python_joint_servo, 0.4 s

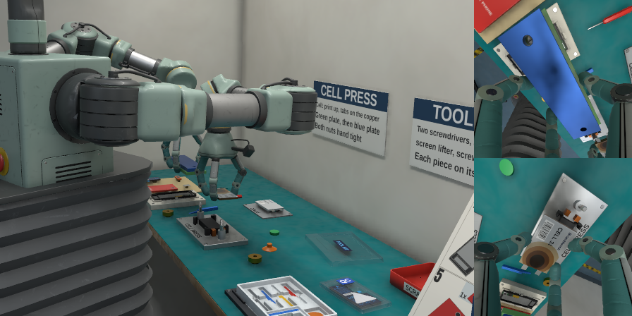R joints 87 19 -89 99 -128 110 70, 477 -35 903, -1 0 -100, -91 42 1, 51, tips 0 -41 147, 24 18 145, -24 18 145. L joints 108 29 -121 87 -95 81 2, 559 184 921, 1 -1 -100, 91 -43 1, 64, tips 0 47 147, 31 -19 146, -30 -20 146. Torso joints 335. Base. Camera -510 -985 1290, 73 65 -22, 67 -74 1
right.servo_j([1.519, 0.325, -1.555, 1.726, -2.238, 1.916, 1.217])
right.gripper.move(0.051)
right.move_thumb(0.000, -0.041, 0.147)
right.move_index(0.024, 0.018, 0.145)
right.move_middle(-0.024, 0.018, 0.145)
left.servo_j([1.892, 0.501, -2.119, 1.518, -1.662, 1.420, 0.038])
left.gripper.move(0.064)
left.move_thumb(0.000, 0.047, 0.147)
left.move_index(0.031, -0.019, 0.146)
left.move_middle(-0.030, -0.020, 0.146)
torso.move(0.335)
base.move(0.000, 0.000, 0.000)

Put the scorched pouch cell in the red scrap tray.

right.servo_j([1.538, 0.387, -1.558, 1.763, -2.223, 1.926, 1.195])
right.gripper.move(0.036)
right.move_thumb(0.000, -0.026, 0.143)
right.move_index(0.018, 0.009, 0.142)
right.move_middle(-0.018, 0.009, 0.142)
left.servo_j([1.894, 0.503, -2.119, 1.520, -1.662, 1.420, 0.038])
left.gripper.move(0.049)
left.move_thumb(0.000, 0.030, 0.144)
left.move_index(0.028, -0.009, 0.145)
left.move_middle(-0.026, -0.008, 0.144)
